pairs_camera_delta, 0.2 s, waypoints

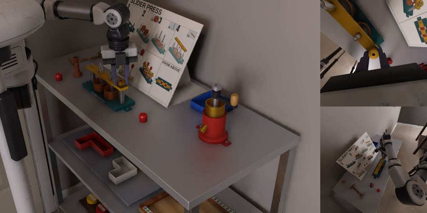R -130 -86 1386, 1 86 51, 98 -11 17, 27. Base. Camera 745, -1 -85 -52

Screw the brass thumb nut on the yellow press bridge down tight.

rotation rx=+0.1 ry=+24.3 rz=+14.4 grip=-10 | base forward=+0 left=+0 turn_left=+0.0
